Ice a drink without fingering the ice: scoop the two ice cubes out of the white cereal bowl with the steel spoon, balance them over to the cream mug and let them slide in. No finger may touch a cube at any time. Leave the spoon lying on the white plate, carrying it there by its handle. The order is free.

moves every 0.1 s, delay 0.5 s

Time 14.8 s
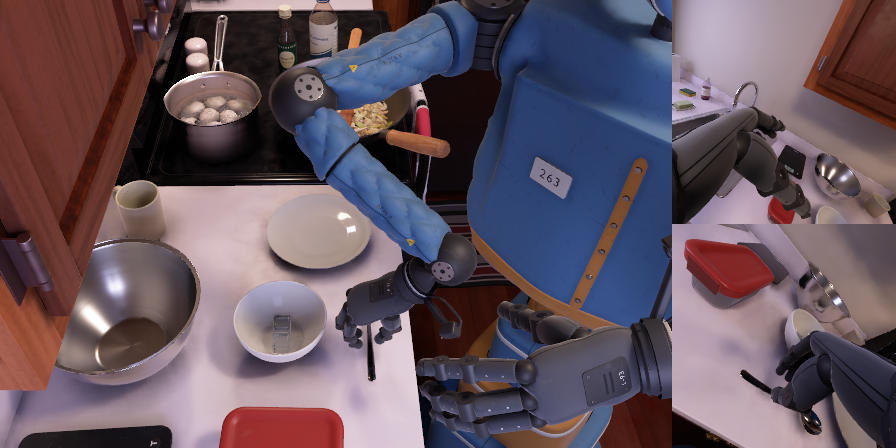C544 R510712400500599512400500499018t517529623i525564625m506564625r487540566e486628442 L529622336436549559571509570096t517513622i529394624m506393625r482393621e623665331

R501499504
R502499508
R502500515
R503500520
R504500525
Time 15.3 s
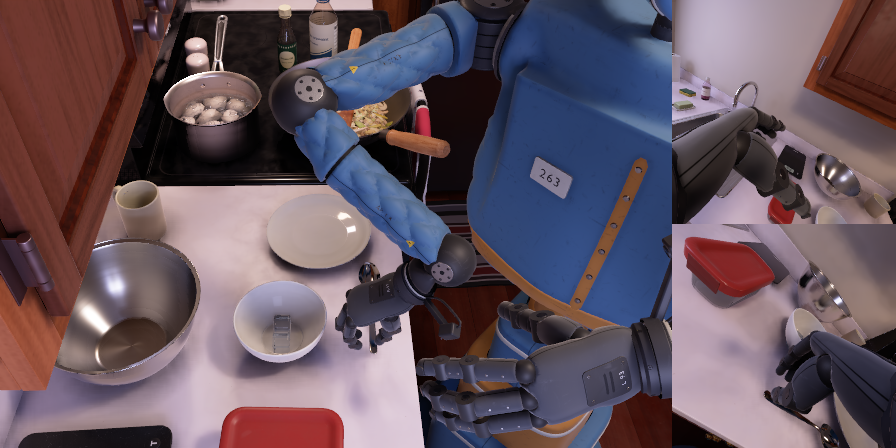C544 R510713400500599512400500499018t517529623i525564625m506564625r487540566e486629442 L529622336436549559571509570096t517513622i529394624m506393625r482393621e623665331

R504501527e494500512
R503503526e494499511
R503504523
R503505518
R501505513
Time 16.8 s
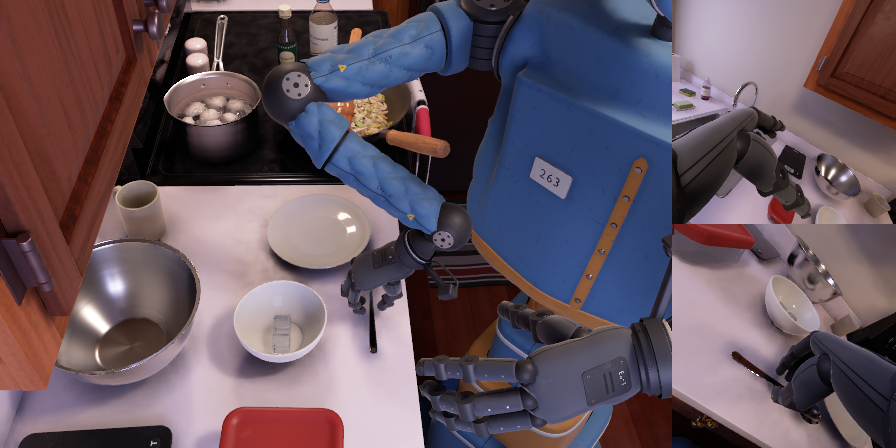C544 R512717420500599512400500499018t517529623i525564625m506564625r487540566e482632452 L529622336436549559571509570096t517513622i529394624m506393625r482393621e623665331

R501504501
R501499501
Ri500501500
hold
hold
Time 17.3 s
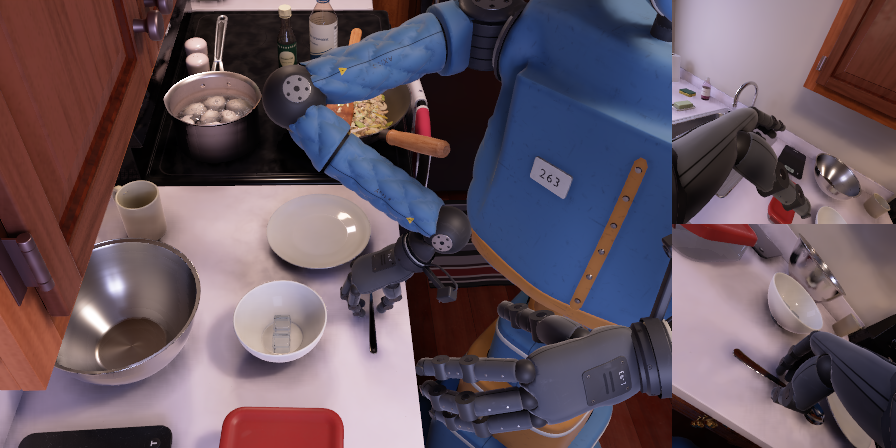C544 R512719421500599512400500498018t517529623i525564625m506564625r487540566e482633452 L529622336436549559571509570096t517513622i529394624m506393625r482393621e623665331

hold
hold
Rt500501500i500499500m500499500
Rt500505500i499495500m500495500
hold
Rt500504500i499494500m500495500
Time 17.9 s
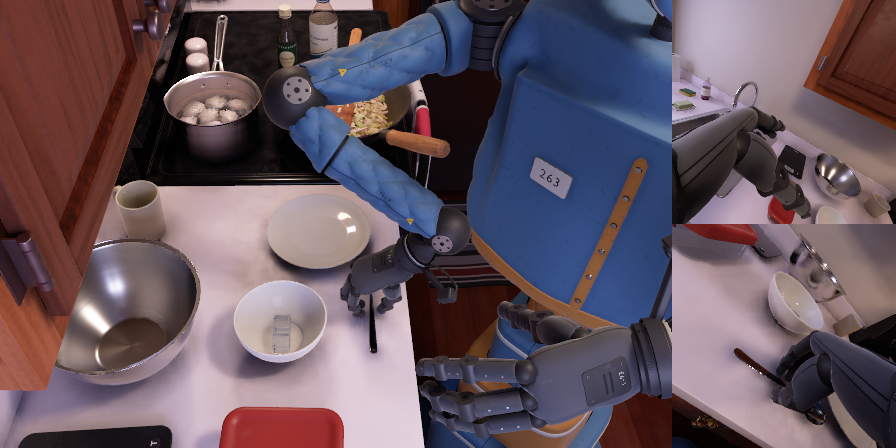C544 R512719421500599512400500498018t517529623i525564625m506564625r487540566e482634452 L529622336436549559571509570096t517513622i529394624m506393625r482393621e623665331

Rt500504500i499494500m500495500
Rt500504500i499494500m500495500
Rt499500500m500494500
Rt500503499i500497499m500499499
Rt501508498i500496498m500498498r500501499
Rt502513496i500495497m500497497r500500497
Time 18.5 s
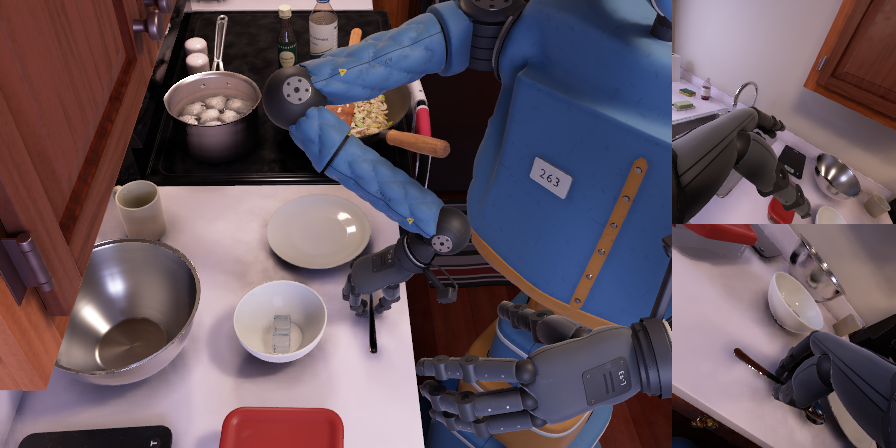C544 R512719421500599512400500498009t517534623i525559625m506559625r487540566e482633452 L529622336436549559571509570096t517513622i529394624m506393625r482393621e623665331

hold
Ri499493498m500495498r500500497
Rr500500497
Rt501510497r500500497
hold
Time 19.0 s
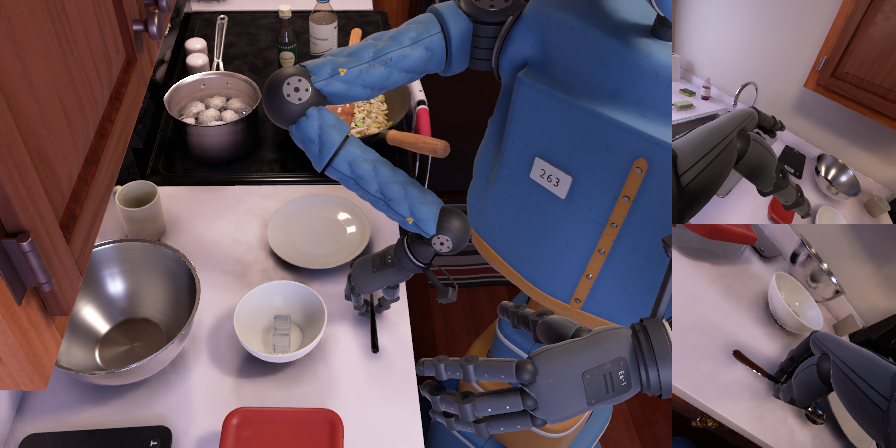C544 R512719421500599512400500498005t517534624i524556625m506555625r487540566e482633452 L529622336436549559571509570096t517513622i529394624m506393625r482393621e623665331

Rr500500497
R501498500
R501496500
R500490500r500501499
R499484499
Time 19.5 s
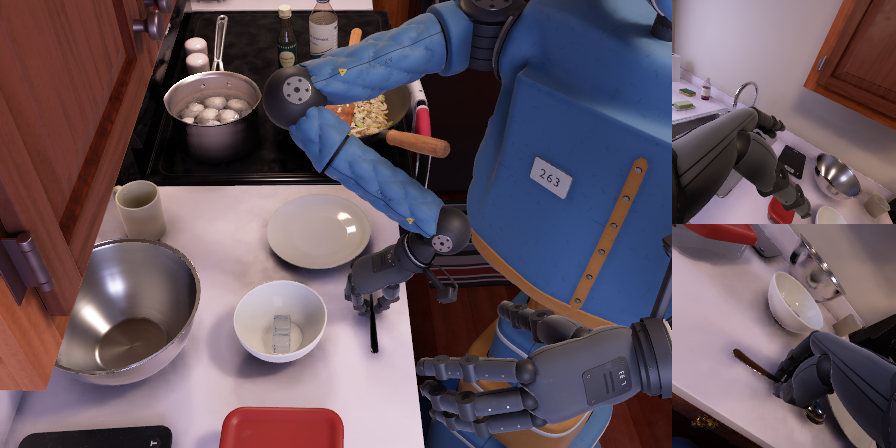C544 R512719421500599512400500498003t517536623i524556625m506555625r487540561e482633452 L529622336436549559571509570096t517513622i529394624m506393625r482393621e623665331

R497479497
R496477496r500501499
R496479496
R497485497
R498491498
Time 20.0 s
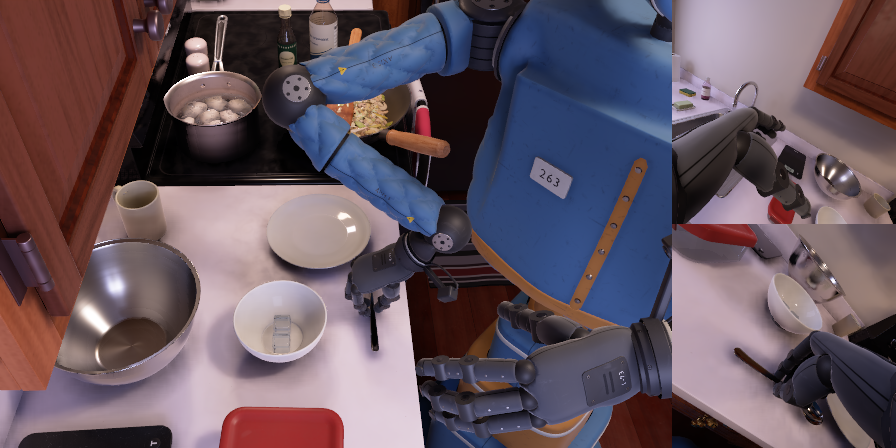C544 R512718420500599512400500498003t517536623i524555625m506555625r487540558e482633452 L529622336436549559571509570096t517513622i529394624m506393625r482393621e623665331

hold
hold
R499497499e500495499
R497494496500499500500
R493489491499498500500
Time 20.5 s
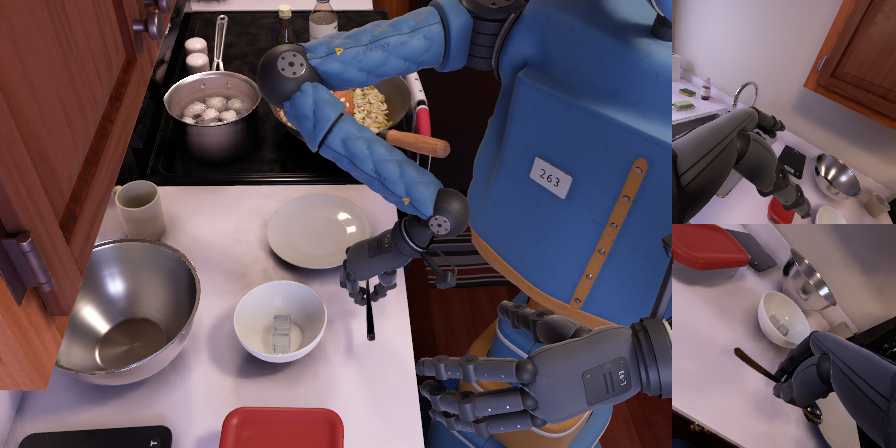C544 R510708418500599512400500498003t517536623i524555625m506555625r487542557e481626454 L529622336436549559571509570096t517513622i529394624m506393625r482393621e623665331

R489485487497498500500
R484481482496497500500
R480479478496496499500
R477481475496495499500e498484510
R476483473495495500500e499485507
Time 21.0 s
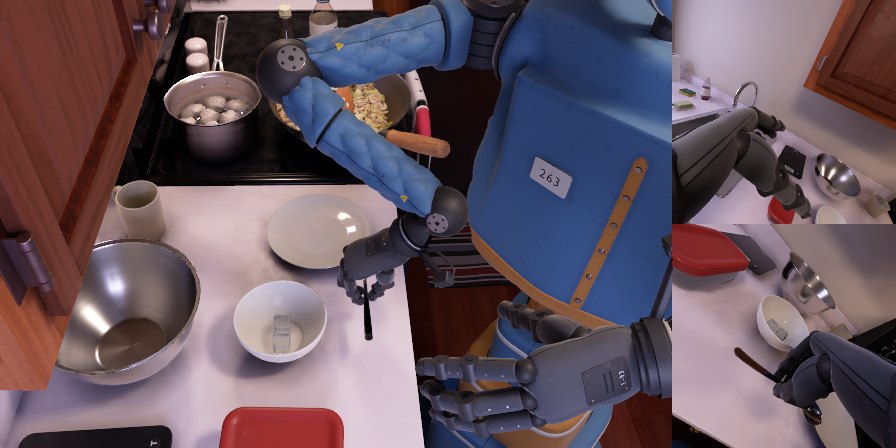C544 R509706417500599512400500497003t517536623i524555625m506555625r487542557e480624454 L529622336436549559571509570096t517513622i529394624m506393625r482393621e623665331

R475486471495495500500e499489504
R475488471495495500500
R475490472494495500500
R476492475494495499500
R480495482493496499500
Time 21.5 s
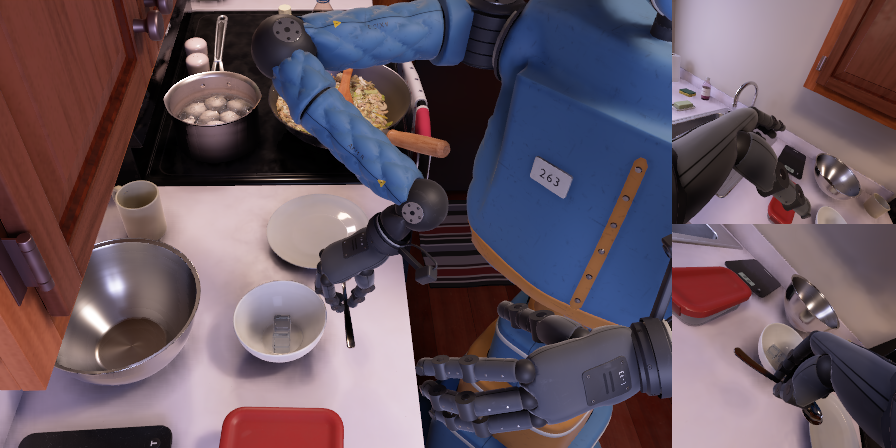C544 R499697406500600506400501491003t517536623i524555625m506555625r487542557e479616460 L529622336436549559571509570096t517513622i529394624m506393625r482393621e623665331

R484498489491497499500
R488502499489498498500e496505518
R491505508488499498500
R495508513489499498500
R498509514490500498500
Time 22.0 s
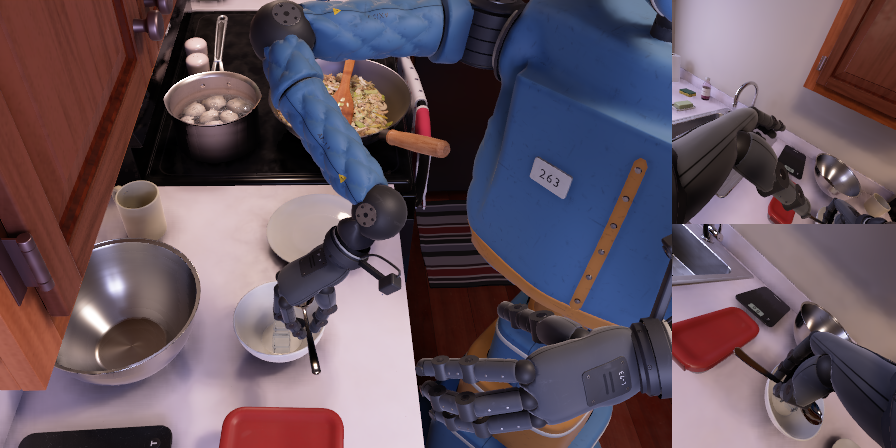C544 R485692390501600497402501481003t517536623i524555625m506555625r487542557e479613462 L529622336436549559571509570096t517513622i529394624m506393625r482393621e623665331

R499509511491500498500
R499509509494500499500
R500507506496500499500
R501505503
R501503502499500500500
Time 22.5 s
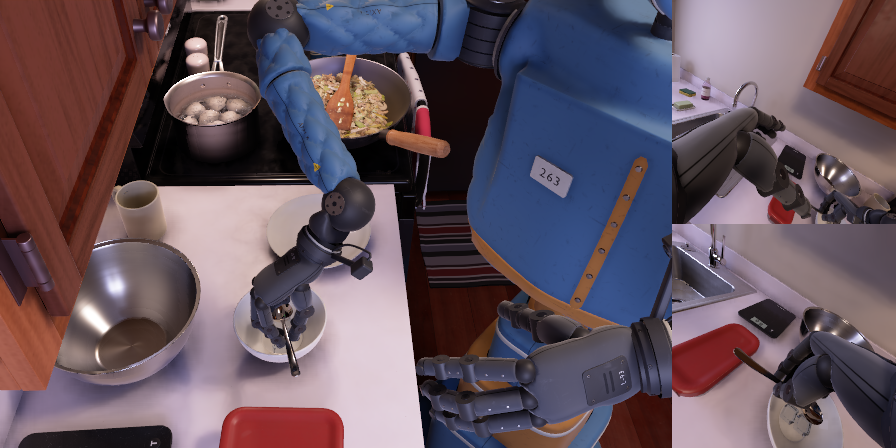C544 R479694389505597478403500477003t517536623i524555625m506555625r487542557e476617474 L529622336436549559571509570096t517513622i529394624m506393625r482393621e623665331

R501501502
R501500501
hold
hold
hold
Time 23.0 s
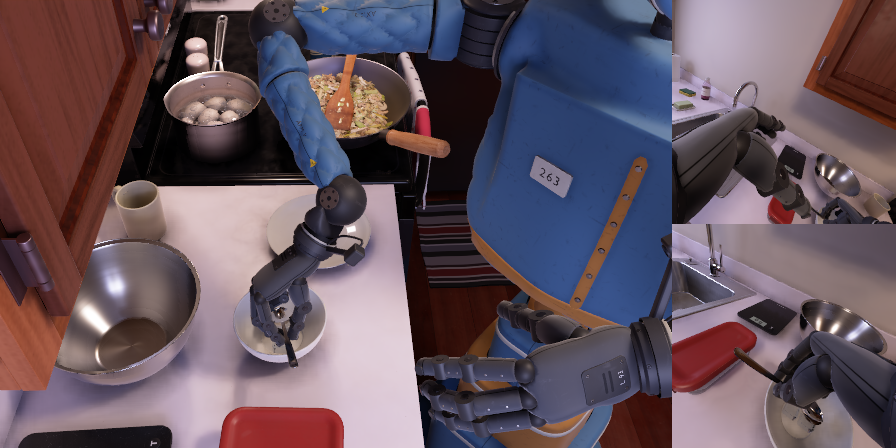C544 R478698392508594468403500478003t517536623i524555625m506555625r487542557e476622482 L529622336436549559571509570096t517513622i529394624m506393625r482393621e623665331

hold
hold
hold
R502497500
hold
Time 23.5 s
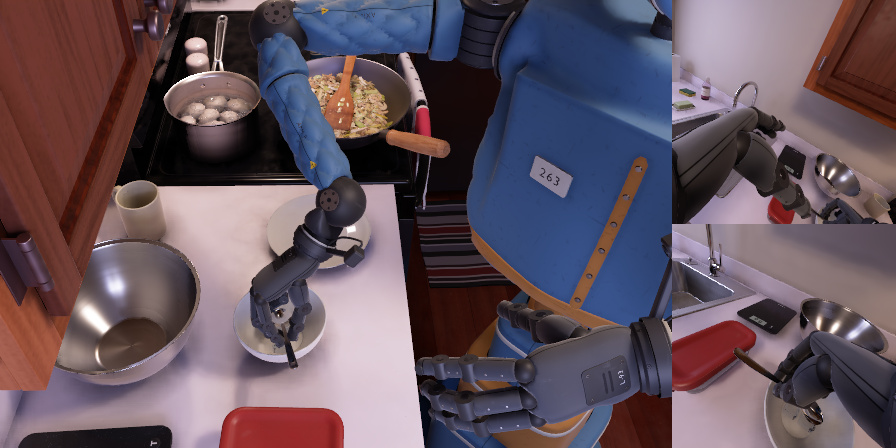C544 R478699393507594467403500478003t517536623i524555625m506555625r487542557e476623482 L529622336436549559571509570096t517513622i529394624m506393625r482393621e623665331

R501498501
Rt502511497r500501499
R501499501
R501501499502500500500
R501503498504500501500
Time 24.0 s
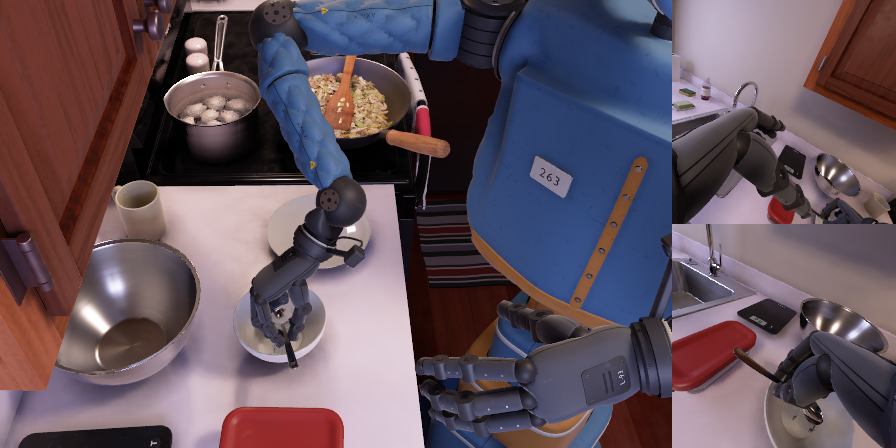C544 R478699392507594467403500477003t517536623i524555625m506555625r487542557e476622482 L529622336436549559571509570096t517513622i529394624m506393625r482393621e623665331

R501503498505500501500
R501503498505500501500t502508497i500495498m500497498
Rt501503499i500498499m500499499
Rt500499500i500501500m500501500
Rt500499500i500501500m500501500
Rt500498500i500502500m500502500
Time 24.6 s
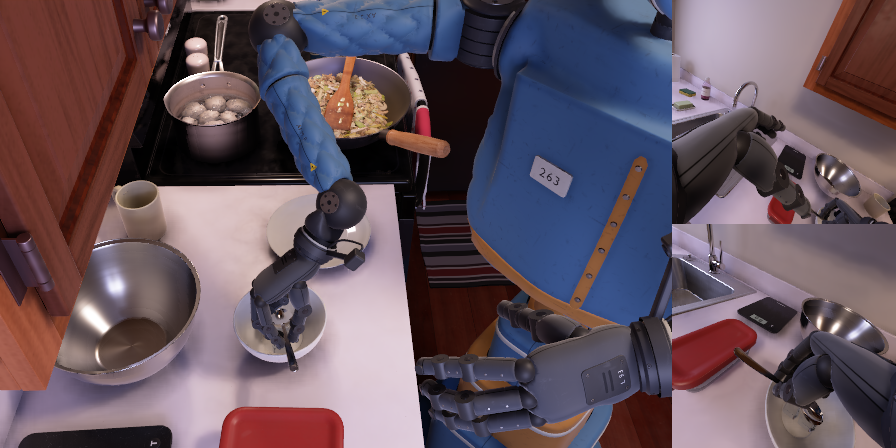C544 R478700392507595470403500477003t517536624i524555625m506555625r486543556e476622480 L529622336436549559571509570096t517513622i529394624m506393625r482393621e623665331

Rt500498500i500502500m500503500
Rt500495500i501507500m500506500r500499502
Rt500496500i501507500m500506500r500499505
Rt500498500r500497506
Ri500502500r500498506
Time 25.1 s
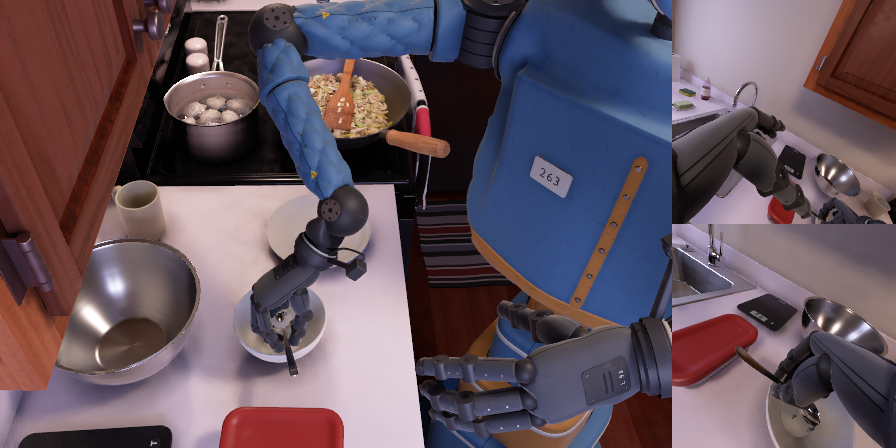C544 R478701392506596474403500477007t517534624i524557625m506556625r486543556e476622477 L529622336436549559571509570096t517513622i529394624m506393625r482393621e623665331

Rt500499500i500501500m500502500r500499505
R501496501t500497500i500502500m500503500r500500504
R501493502m500503500
R501487504
R500483505e500489505
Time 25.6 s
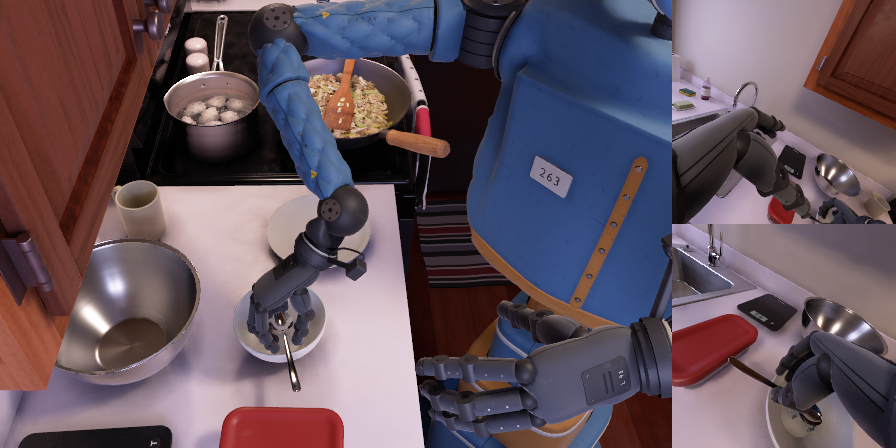C544 R478701392506596474403500477018t517529624i525564625m506563625r487541561e476622477 L529622336436549559571509570096t517513622i529394624m506393625r482393621e623665331

R500481505
R500482505
R500485504
R500490503
R501495502
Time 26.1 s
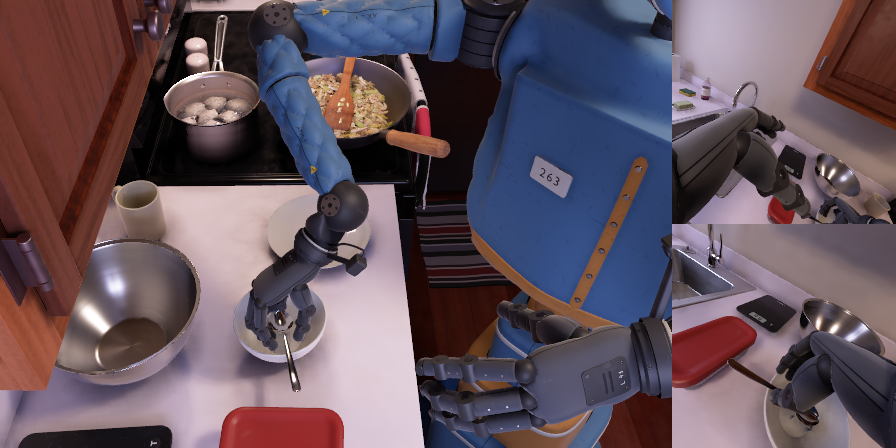C544 R478698392506596474403500477024t517527624i525567625m506567625r487540566e476621479 L529622336436549559571509570096t517513622i529394624m506393625r482393621e623665331

hold
hold
R502498500501499501500
R502497499503497502500
R503496497505494503500
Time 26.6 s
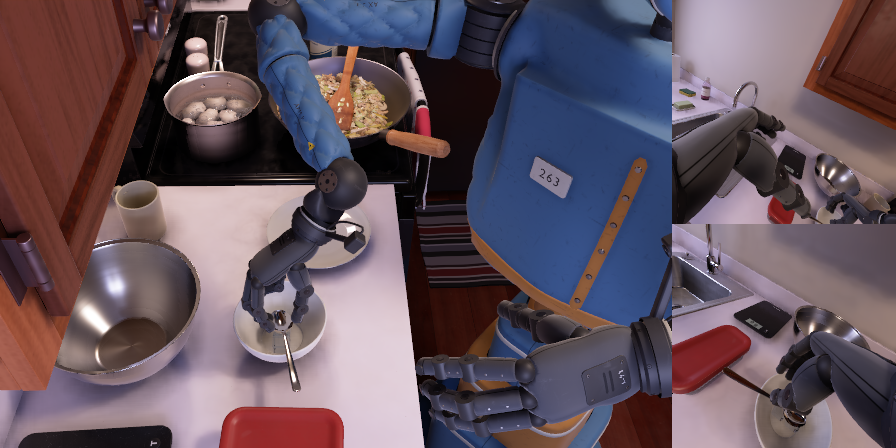C544 R477691394506596474403500477024t517526624i525567625m506567625r487540566e476616483 L529622336436549559571509570096t517513622i529394624m506393625r482393621e623665331

R504495496507491505500
R505495496510488506500
R506494495511487506500e503487482
R506493494511486507500
R506494495511486507500
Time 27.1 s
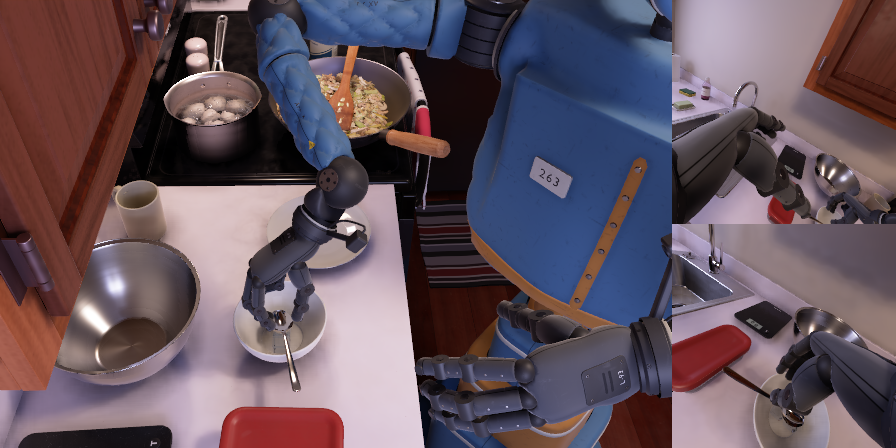C544 R478690394506597476403500475024t517526624i525567625m506567625r487540566e476616482 L529622336436549559571509570096t517513622i529394624m506393625r482393621e623665331

R506494495511486506500
R506494495511486506500
R506494495511486507500
R506494495511486507500
R507495495511487507500e506488482
